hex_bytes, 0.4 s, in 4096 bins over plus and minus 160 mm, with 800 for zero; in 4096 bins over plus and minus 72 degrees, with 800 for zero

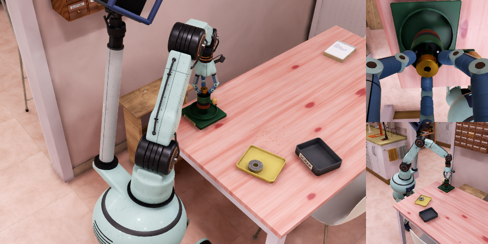R 96 1168 1501, 1 100 0, 10 0 -100, 34, tips 0 -25 147, 22 13 147, -22 12 147. Base. Camera 2056, 0 67 74, 100 0 0

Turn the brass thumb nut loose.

8008008007FF7FE8C8C6980081E8007E57F780181B7F9801800800800
